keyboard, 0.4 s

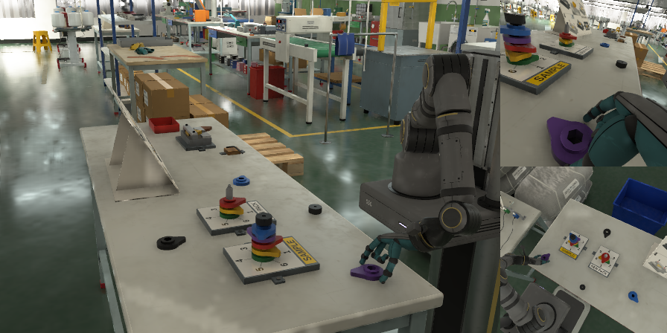R 268 572 985, -53 83 -18, -33 0 94, 46, tips 13 -1 104, 12 79 105, 5 36 62. Base. Camera 585, 0 32 95, 100 0 0

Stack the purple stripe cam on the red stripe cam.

> r1 w1 x9 thumb 0 5 0 index 0 -6 0
